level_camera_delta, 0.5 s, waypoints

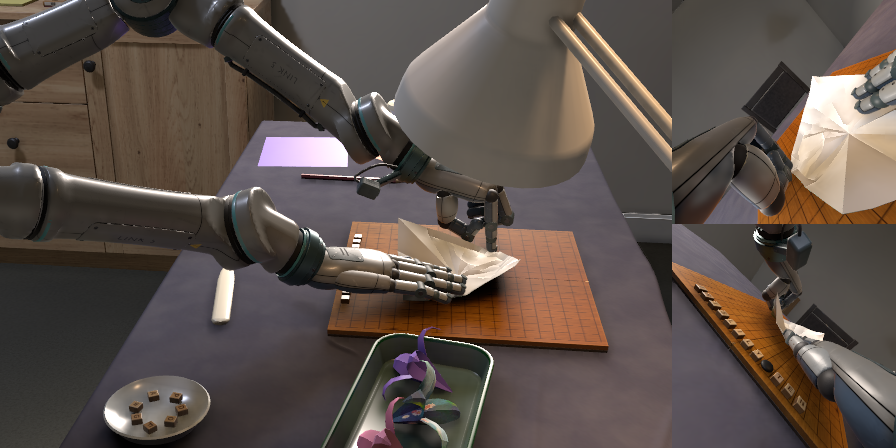R 56 538 893, 31 95 7, 92 -32 21, 27, tips 56 104 75, 27 140 92, 4 151 96, -18 142 92, -40 120 81. L 200 496 1020, 38 93 1, -87 35 34, 0, tips 21 -45 80, 18 -50 119, 6 -36 87, -8 -31 78, -19 -32 71. Camera 1255, 0 42 91, 100 0 0

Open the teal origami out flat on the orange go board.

R501510498495501498499t500500500i500500500m500500500r500500499 L500501500t499500499i500501500m500500501r500500500l500500500
